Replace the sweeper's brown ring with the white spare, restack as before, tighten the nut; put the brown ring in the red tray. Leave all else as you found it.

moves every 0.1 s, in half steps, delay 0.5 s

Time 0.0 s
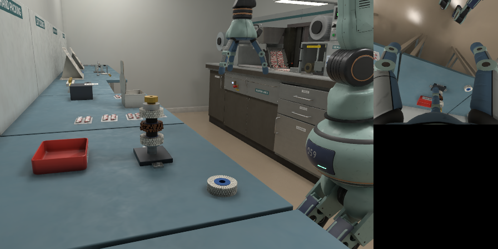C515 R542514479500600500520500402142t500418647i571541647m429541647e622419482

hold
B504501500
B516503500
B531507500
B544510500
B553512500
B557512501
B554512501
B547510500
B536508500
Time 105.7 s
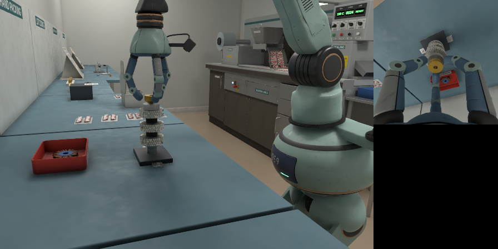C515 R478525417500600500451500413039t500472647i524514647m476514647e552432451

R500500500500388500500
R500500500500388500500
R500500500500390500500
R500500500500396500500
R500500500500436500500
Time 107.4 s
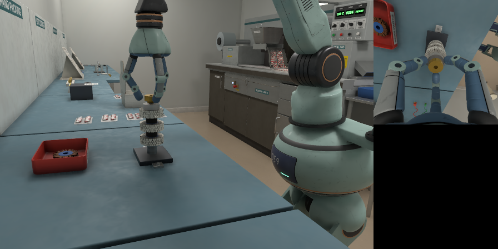C515 R478525417500600500600500498038t500473647i524513647m477514647e552432451

R500502500500538500500t500512494i484491491m516490491
R500500500500568500500t500514493i481490489m518489489
R499500502500596500500t500511495i485493492m514491492
R501500503500608500500t500512495i484492492m514491492
R502500501500612500500t500513494i482491490m516490491
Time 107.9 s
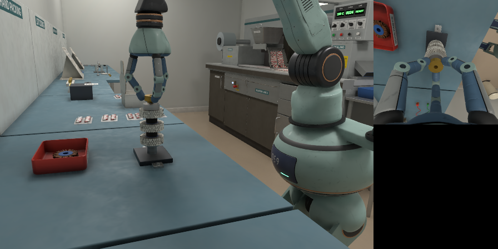C515 R478525417500600500600500493027t500478647i519511648m481511648e552432451

R500500500500612500500t500514493i481489489m519489489
R500500500500614500500t500515493i480489489m520489489
R500498500500610500500
R500498500500612500500
R500500500500612500500
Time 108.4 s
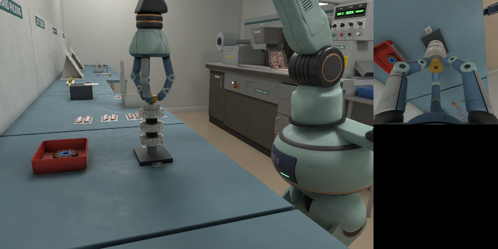C515 R478526418500600500573500431025t500480646i518510646m482510646e552432451

R500500500500612500500
R501498498501612498500
R501498498500612500500
R500500500500612500500
R500498500500612500500
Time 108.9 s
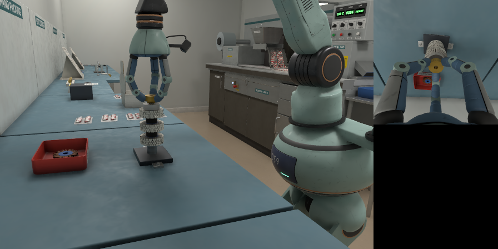C515 R478526418500600500478500402024t500480646i518510646m483510646e552432451

R501498498500610500500
R501500498500612500500
R500500500500612500500
R500498500500610500500
R498498499500612500500
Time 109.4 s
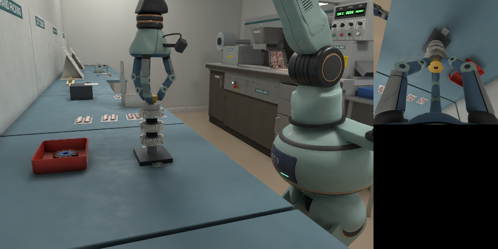C515 R478526418500600500404500471024t500480646i518510646m483510646e552432451

R498500499500612500500
R500500500500612500500
R500498500500610500500
R498498499500612500500
R500500500502610501500
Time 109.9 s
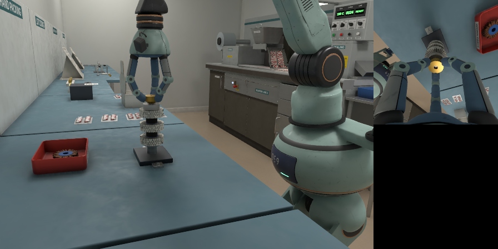C515 R478526418500600500426500567024t500480646i518510646m482510646e552432451

R500500500502612501500
R499498502500604500500m520490489
R499498502500566500500
R499500502500526500500
hold
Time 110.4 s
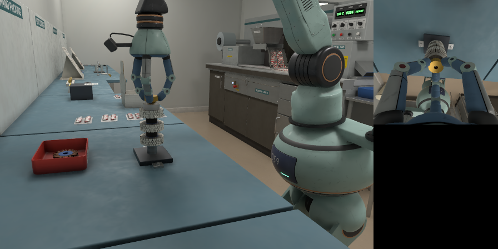C515 R478526417500600499520501598024t500480646i518510646m482510646e552432451

hold
R499498502500498500500t500511495i484492492m515492492
R499498502500492500500t500504499i494497498m505497498
R499498502500476500500t500499500i501500500m499501500
R500500500500456500500t500497500i503501500m498502500
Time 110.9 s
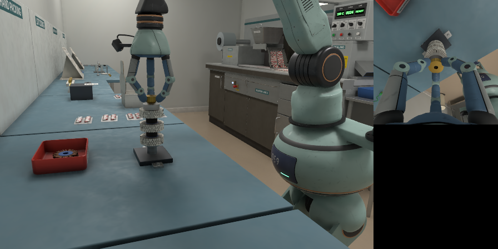C515 R478526417500600500579500561024t500480646i518510646m483510646e552432451

R500500500500426500500t500495500i505502500m497503500
R500500500500400500500t500494500i506502500m496504500
R500500500500388500500t500496500
R500500500500390500500i502501500m498501500
R500500500500390500500
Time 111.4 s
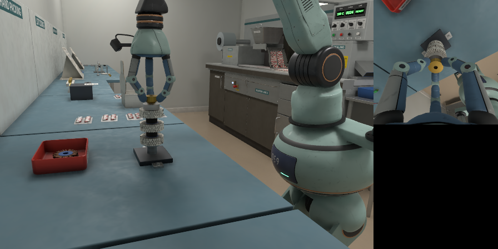C515 R478526418500600500572500570028t500478647i518511647m480510647e552432451

R500500500500390500500
R500500500500388500500
R500500500500388500500
R500500500500390500500
R500500500500390500500
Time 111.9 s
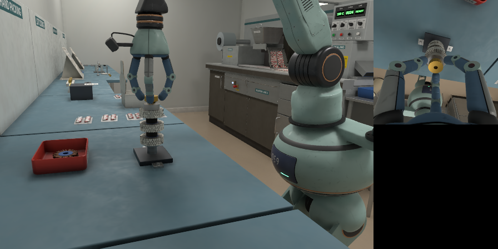C515 R478526418500600500486500599039t500473646i524513647m476514647e552432451

R500500500500388500500
R500500500500388500500
R500500500501390498500
R500500500501390498500
R500500500500388500500
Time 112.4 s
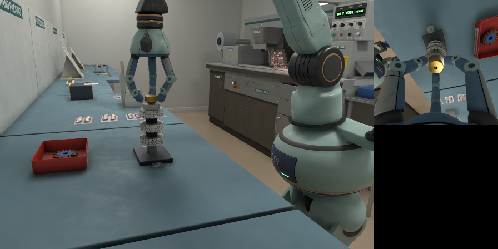C515 R478526418499600500408500538039t500473646i524514647m476514647e552432451

R500500500500388500500
R500500500500390500500
R500500500500390500500
R500500500500390500500
R500500500500390500500
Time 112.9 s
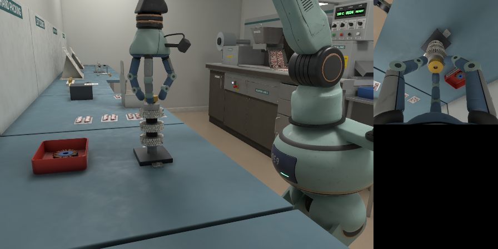C515 R478526417500600500420500439039t500473646i524514647m476514647e551432451

R500500500500390500500
R500500500500388500500
R500500500500388500500
R500500500500388500500
R500500500500390500500
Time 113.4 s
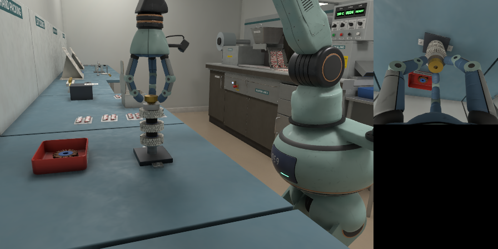C515 R478526418500600500512500401039t500473646i524514647m476514647e552432451

R500500500500396500500
R500500500500436500500
R500500500500476500500
hold
hold
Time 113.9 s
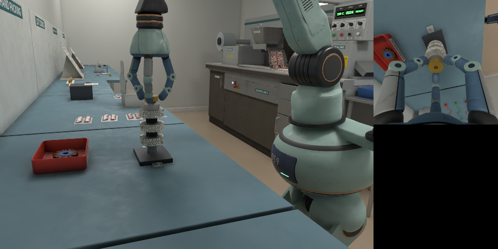C515 R478526418500600500592500460039t500473646i524514647m476514647e552432451

hold
hold
R500502500
hold
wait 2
Rt500504500i495498500m505497500
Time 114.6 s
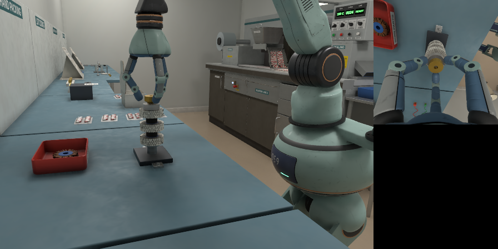C515 R478526418500600500600500498039t500473646i524514647m476514647e552432451

R500500500500502500500
R500500500500504500500t500504500i495497500m505497500
R500500500500504500500t500504501i495497500m505497500
R500500500500504500500t500504501i495497500m501499500
R500500500500508500500t500505500i499500500
R500500500500522500500t500504498i494497497m507496497
R500502500500538500500t500509495i487492493m515491493
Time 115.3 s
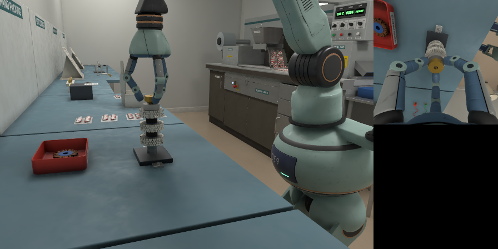C515 R478526418500600500600500498033t500475646i521512647m479512647e551432451

R502502501500568500500t500511494i483491491m517490491
R500500500500596500500
R500500500500610500500t500512495m516492492
R500500500500610500500t500513494i481491490m518491491
R502498501500612500500t500515493i479489489m520490489
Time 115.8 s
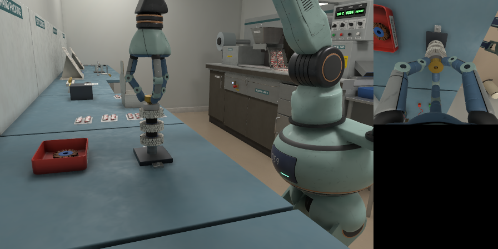C515 R478526417500600500599500488027t500479647i519511647m481511647e552432451

R502500501500612500500i479489488
R502500501500612500500
R500498500500612500500
R500498500500612500500
R500500500500612500500
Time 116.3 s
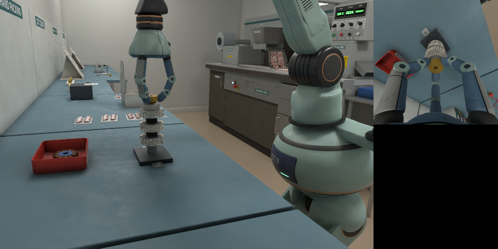C515 R478526417500600500557500418024t500479646i518510647m483510646e551432451

R500500500500614500500
R501498498500612500500
R501498498500612500500
R500500500500610500500
R500500500500610500500
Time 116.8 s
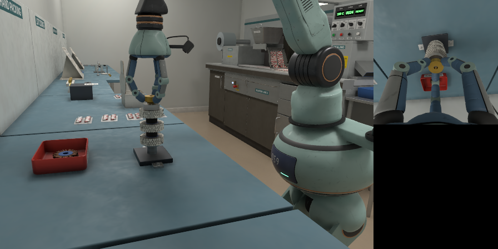C515 R478526418500600500458500409024t500480646i518510646m483509646e552432451

R501498498500610500500
R501498498500612500500
R500500500500612500500
R500500500500610500500
R498498499500610500500
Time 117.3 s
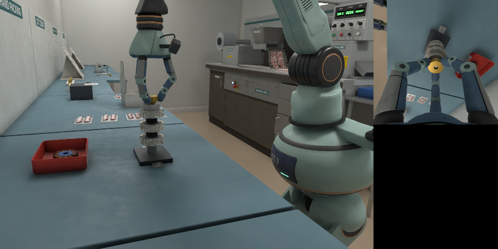C515 R478526418500600500400500491024t500480646i518510646m483509646e551432451

R498500499500614500500
R500500500500610500500
R500498500500612500500
R498498499500612500500
R500500500500610500500
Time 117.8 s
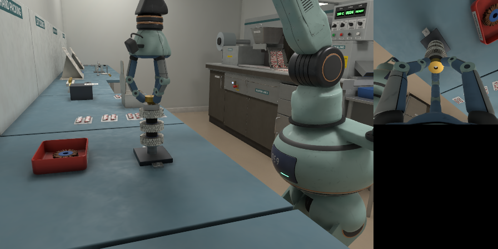C515 R478526418500600500441500581024t500480646i518510646m483509646e551432451

R500500500502602501500t500515493i479490488m521491489
R500498500502564501500
R500498500500526500500
hold
hold
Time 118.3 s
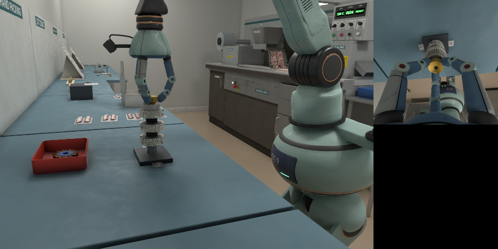C515 R478526417500600499541500591024t500480646i518510646m482509646e551432451

hold
hold
R499498502
hold
hold
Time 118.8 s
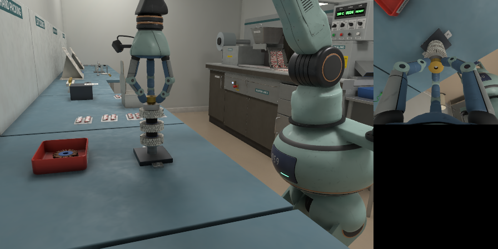C515 R478526417500600500579500561024t500480646i518510646m483510646e551432451

R499498502500498500500t500508497i489494495m511495495
R499498502500494500500t500499500i499500500m501500500
R499498502500478500500t500498500i502501500m498501500
R500498500500456500500t500496500i504502500m497502500
R500498500500428500500t500494500i506503500m495504500
R500500500500406500500t500495500m496504499
R500500500500394500500t500497500
R500500500500392500500i501500500m499501500
R500500500498392499500
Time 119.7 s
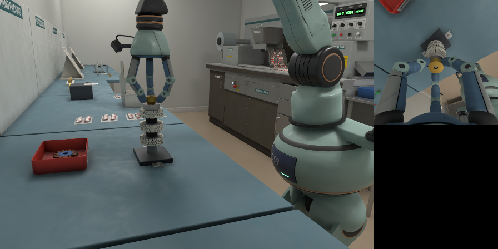C515 R478526418500600500574500567028t500478647i519511647m480510647e551432451

R502500501498392499500
R500500500500392500500
R500500500500392500500
R500502500500392500500
R500500500500392500500
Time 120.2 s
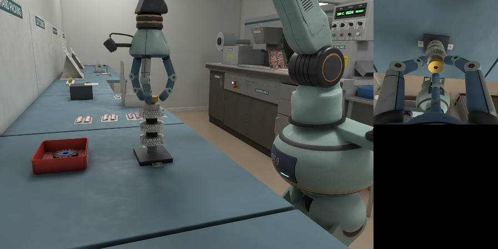C515 R478526418500600500499500600039t500472646i524514647m476514646e551432451

R500500500500392500500
R500500500498390499500
R500500500498392499500
R500500500500394500500
R500500500500394500500
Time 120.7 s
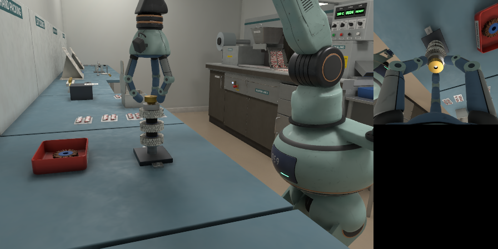C515 R478526418500600500415500552039t500472646i524514647m476514647e551432451

R500500500500392500500
R500500500500390500500
R500500500500392500500
R500500500500394500500
R500500500500392500500
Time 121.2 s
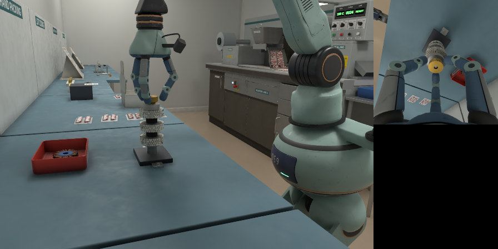C515 R478526418500600500410500457039t500472646i524514647m476514647e552432451

R500500500500392500500
R500500500500392500500
R500500500500390500500
R500500500500394500500
R500500500498394499500
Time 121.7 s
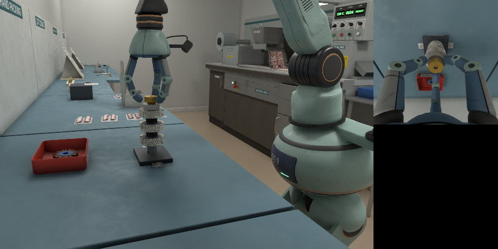C515 R478526418500600500488500401039t500472646i524514647m476514647e551432451

R500500500498390499500
R500500500499392502500
R500500500499402502500
R500500500500438500500
R500500500500478500500
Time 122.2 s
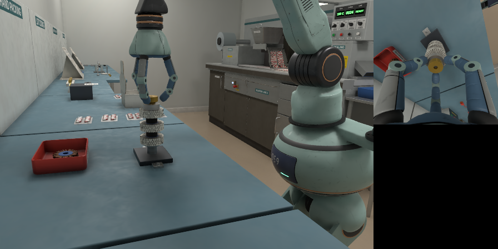C515 R478526418500600500578500437039t500472646i524514647m476514647e551432451

hold
hold
hold
hold
hold
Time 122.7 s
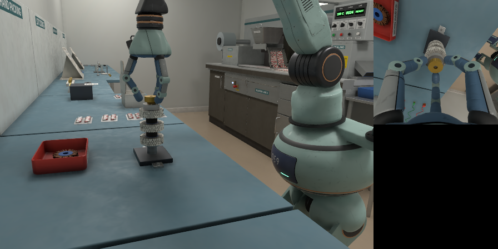C515 R478526418500600500598500519039t500472646i524514647m476514647e551432451

R500502500
hold
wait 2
Rt500505500i495497500m505497500
R500500500500502500500
R500500500500504500500i495497500m505497500
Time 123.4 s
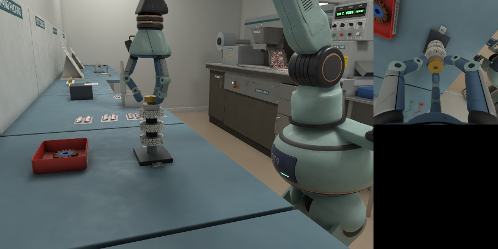C515 R478526418500600500598500521039t500472646i524514647m476514647e552432451

Rt500505500i495497499m505497499
R500500500500504500500t500505500i494497499m505497499
R498500499500510500500t500501500i498499499m501499499
R498500499500522500500t500509496i487493494m513493494
R500500500500538500500t500518490i475486485m524486485
R500500500500566500500t500524486i468482477m531481478
R500500500500590500500t500521488i471485480m527482481
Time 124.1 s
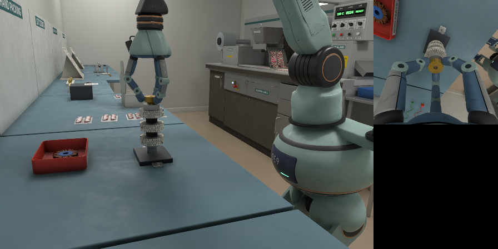C515 R478526418500600500598500519029t500478647i520511647m481511647e552432451

R500498500500602500500t500517491i476487485m521484486
R500498500500604500500t500519490i473486483m524482483
R500498500501606498500t500522488i471484480m527481480
R500498500501606498500t500523487i470484479m528480479
R500498500500604500500
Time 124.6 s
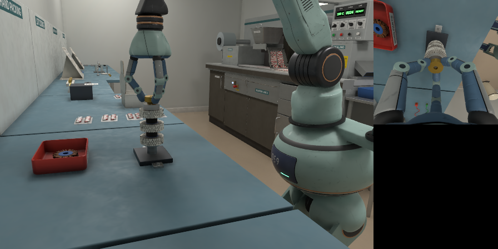C515 R478526418500600500599500488024t500480646i518510646m484512646e551432451

R500498500500606500500
R500498500500604500500
R500498500500606500500
R500498500500606500500
R500498500501606498500
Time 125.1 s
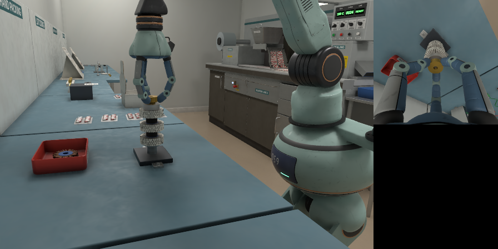C515 R478527417500600500546500411023t500480646i518510646m484511646e551432451

R500498500501606498500
R500498500500606500500
R500498500500604500500
R500498500500604500500
R500498500500606500500m527479479
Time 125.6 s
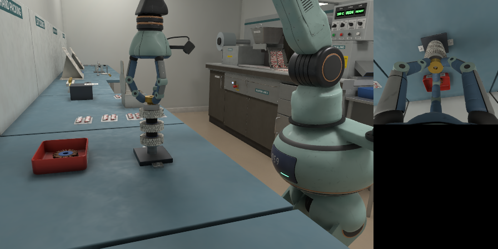C515 R478527417500600499452499412023t500480646i517510646m484511646e551432451

R500498500500606500500
R500498500500606500500
R502498501500602500500
R502498501500578500500
R500498500500556500500
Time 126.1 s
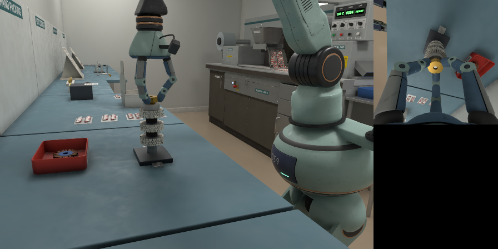C515 R478527418500600500400500491023t500480646i517510646m484511646e551432451

R501498498500546500500t500521489i473485482m525481482
R501498498500544500500t500516492i479488487m519484487
R500498500500542500500t500517491i478487486m521483486
R501498498500542500500t500520489i474486483m523481483
R500500500500500500500t500523488i470487481m524478481
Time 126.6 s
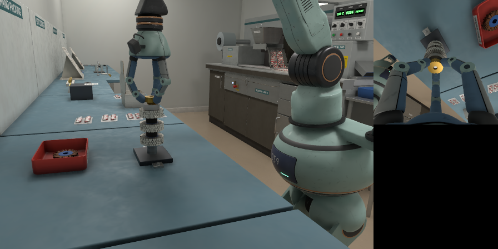C515 R478527418500600500432500573023t500480646i517510646m483510646e551432451

hold
Ri469489481m522476482
Rm523477481
hold
Rt500524487i469488480m524476480
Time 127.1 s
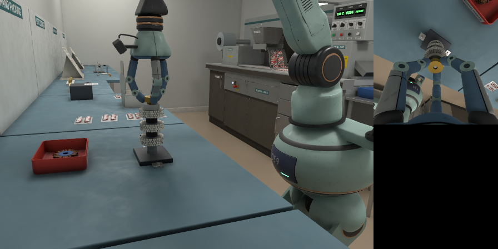C515 R478527418500600500466500594024t500479646i519507646m485513646e551432451

R501500498500506500500
R501500498500514500500
R500500500500518500500i468488479m523475479
R500500500500520500500
R498500499500518500500i467489479m522473479
R498500499500512500500
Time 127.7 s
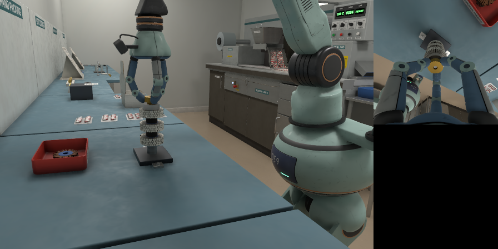C515 R478527418500600500459500591023t500480646i518508646m485512646e551432451

R500500500500494500500i466491479m521472480
R500500500500492500500
Rt501524487i466492480m520471480
hold
hold
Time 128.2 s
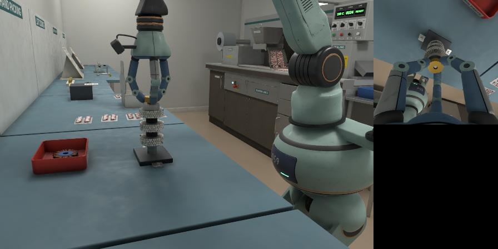C515 R478527418500600500472500596024t500479646i519506646m486513645e551432451

R500500500500492500500t500513494i483494492m512484491
R500500500500482500500t500501500i500499500m501500500
R500500500500486500500t500498500i502500500m498501500
R500496500t500496500i504501500m497502500
R500486500t500490500i510505500m490505500
R500472500t500482500i516510499m483508500
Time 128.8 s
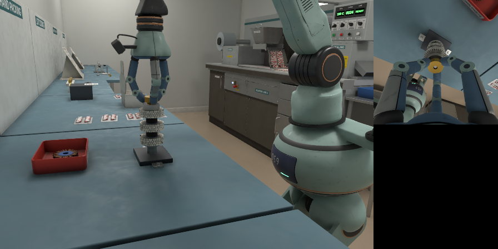C515 R478527418500600500467500594023t500479646i518508646m485512646e551432451

R500452500t500488500i511509500m486506500
R500438500m491503500
R500434500
R500440500
R498452499
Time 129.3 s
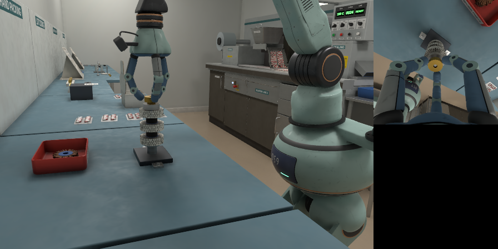C515 R478524418500600500459500591038t500472646i525511647m479515646e552432451

R498466499m499499500
R500484500
R500494500
hold
hold
